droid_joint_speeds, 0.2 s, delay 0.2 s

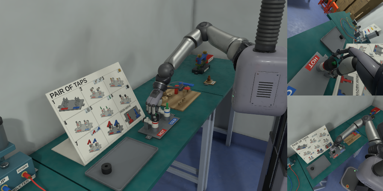R joints 112 53 49 120 -87 -28 -6, 427 -62 84, 1 -2 -100, 40 91 -2, 13, tips 1 21 105, 26 56 105, 6 38 59, -9 35 53. Torso joints 767. Base. Camera 228 861 639, 23 -87 -43, -97 -25 -3

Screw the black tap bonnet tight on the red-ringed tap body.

[0.00, 0.00, 0.00, 0.00, 0.00, 0.00, 0.00, 0.95, 0.017, 0.001, -0.001, -0.016, 0.003, 0.003, 0.000, 0.000, 0.000, 0.000, 0.000, 0.000, 0.000, 0.000, 0.000, 0.00]
